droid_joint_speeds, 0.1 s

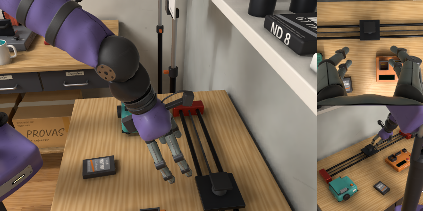R joints -35 21 -8 102 17 35 60, 540 293 186, 29 29 -91, 71 -70 0, 97, tips 19 -57 147, 18 56 147, -18 56 147, -18 -57 146. Torso joints 542. Camera 786 -65 627, -51 63 -59, 78 63 0

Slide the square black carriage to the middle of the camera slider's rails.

done
